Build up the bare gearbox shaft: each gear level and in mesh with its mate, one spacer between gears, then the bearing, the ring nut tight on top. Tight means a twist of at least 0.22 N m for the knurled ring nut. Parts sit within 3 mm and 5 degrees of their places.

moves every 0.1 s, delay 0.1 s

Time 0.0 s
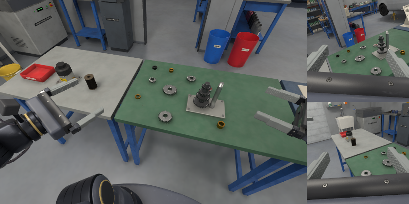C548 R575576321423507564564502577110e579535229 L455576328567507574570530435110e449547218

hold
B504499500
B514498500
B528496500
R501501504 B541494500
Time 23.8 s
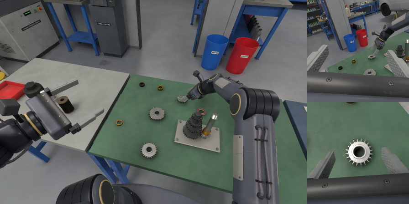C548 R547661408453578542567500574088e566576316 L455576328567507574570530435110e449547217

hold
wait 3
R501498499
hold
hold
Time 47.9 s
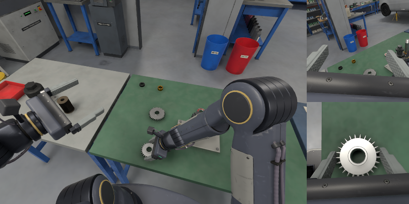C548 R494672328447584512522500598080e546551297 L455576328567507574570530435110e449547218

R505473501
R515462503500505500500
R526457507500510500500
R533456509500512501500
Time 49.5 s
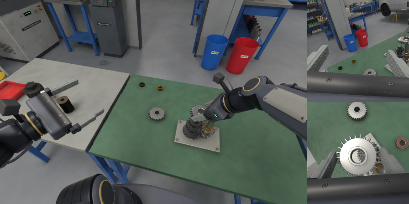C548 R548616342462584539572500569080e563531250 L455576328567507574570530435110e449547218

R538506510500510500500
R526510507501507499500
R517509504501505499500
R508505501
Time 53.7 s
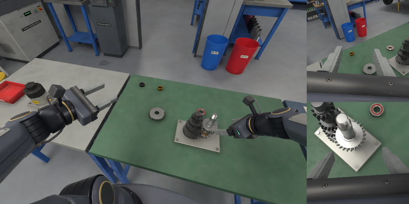C548 R579634336475583550589500546090e571533253 L466592348563522574570524433057e437538239

R537492490501519500500 L520532539491497504500
R537493491501519500500 L520532539491497503500
R537492491501518500500 L521531539492497503500
R537492490501518500500 L520531539492496503500
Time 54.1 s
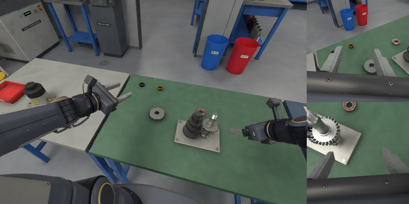C548 R594631332488582556598500520090e575533245 L474606365560534573572519433057e430535264

R538492489502519500500 L521532540491496503500
R536492489502519500500 L520531539491497503500
R537492490501519500500e496499494 L520530539492497503500
R537492490501518499500e488497504 L520530538492496503500
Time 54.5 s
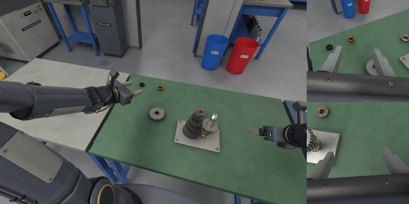C548 R608628328502581559600501495090e577533239 L482618380555544571574514434057e429536284

R537492489501518499500e486497507 L520531539491496503500
R537492488501519499500e488497509 L520531539491496503500
R536492488501519499500e489497511 L520530540492496503500
R532493489501516499500e491498511 L520530540492496503500
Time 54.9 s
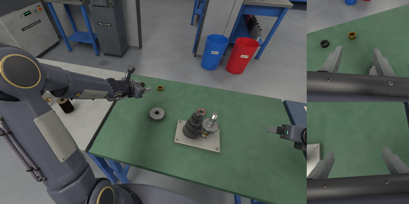C548 R626624323521580556594500465090e571532242 L492633399549557566577508437057e436545311

R526494490501513500500e494499511 L519530539492496503500
R520495492501510500500 L519530538492496503500
R515496494501508499500 L519530540492496503500
R507498497 L518529539492495503500
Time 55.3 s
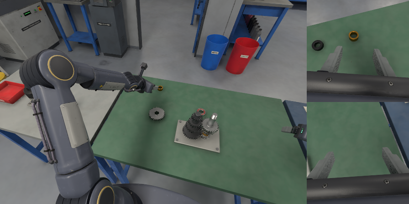C548 R635623320530579554587500451090e570532245 L501646415543567561580504440057e438560329

L518528538492495503500
L517525533493496503500
L514522528494497502500
L510516521496498501500
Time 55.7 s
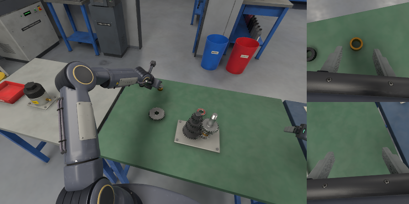C548 R636623320531579553587500450090e569532246 L508656428537574556583501444057e441574340

L507511515497498501500
L503504508
hold
L499499500
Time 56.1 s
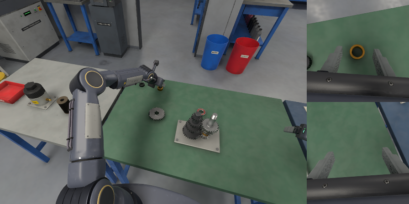C548 R636623320531579553587500450090e569532246 L510661433535577554584500445057e446584345

hold
hold
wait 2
R499498498 L499498498
hold
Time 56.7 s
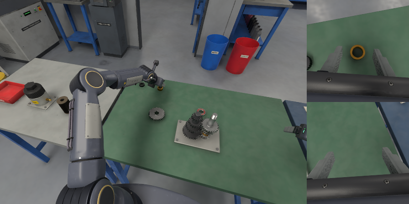C548 R636623319531579553587500450090e569531246 L510661433535577554584500446057e446584345

hold
hold
L503506503500500500490
L505514506
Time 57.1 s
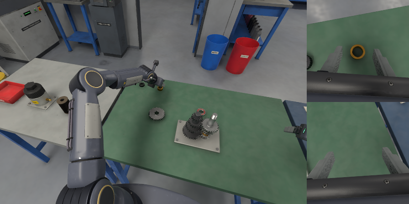C548 R636623319531579553587500450090e569531246 L510661433535577554584500446057e446583345

L505520506
L504520505e511515506
L502518503
L501513501
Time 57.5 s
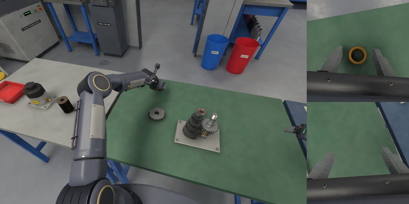C548 R636622319531579553587500450090e569531245 L513670436535577554584500445047e450590348

L500507500
hold
hold
hold
hold
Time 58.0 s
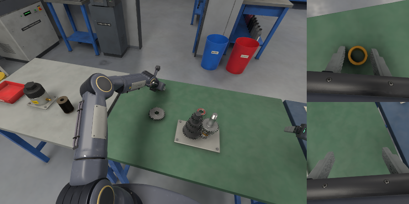C548 R636622319531579553587500450090e569531246 L513672436535577554584500446047e450592349

L499499499500500500460
L499499499500500500460
L500499499500500500460
L500499499
L500499499501500500460
hold
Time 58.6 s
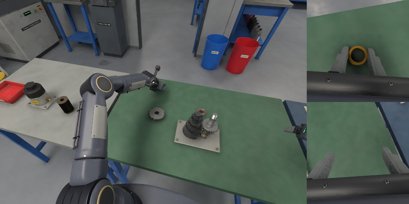C548 R636622319531579553587500450090e569531246 L513672437535577554584500446035e450592349

L500493498500500500500
L502481495
L508471487500498500500
L515468474500494500500
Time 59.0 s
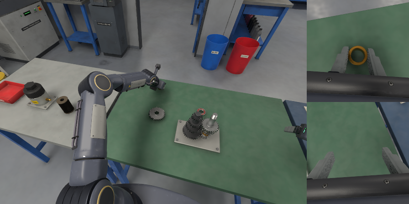C548 R636622319531579553587500450090e569531245 L514665434534577554584500446034e451586346

L520470464500492500500
L523472460500491500500
L523473458500491500500
L523473459500491501500
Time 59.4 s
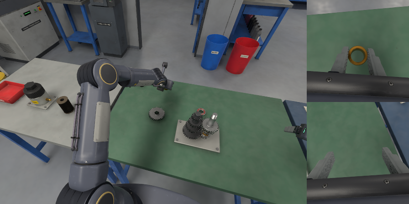C548 R636622319531579553587500450090e569531246 L523654419528576558590500457034e463565336

L523473458500491500500
L523474458500490500500e530471467
L523475459500491500500e526476468
L523474459500491500500e521480470
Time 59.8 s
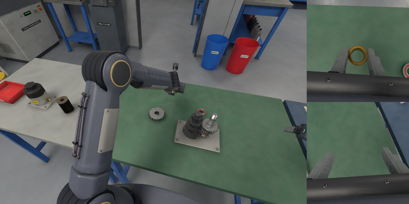C548 R636622320531579553587500450090e569531246 L533643401520576562595500469034e475552321

L523475459499491500500e516484472
L523474459499491500500
R499499499 L523475459500491501500
L523473458500491501500
